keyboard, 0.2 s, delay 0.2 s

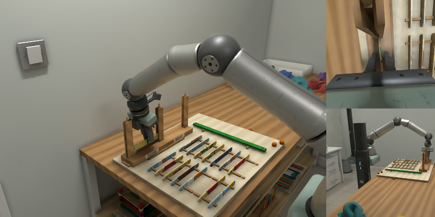R -64 513 887, 19 96 20, 73 0 -69, 20. Base. Camera 593, -1 40 92, 100 2 0

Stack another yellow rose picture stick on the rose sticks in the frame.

> d3 r27 s3
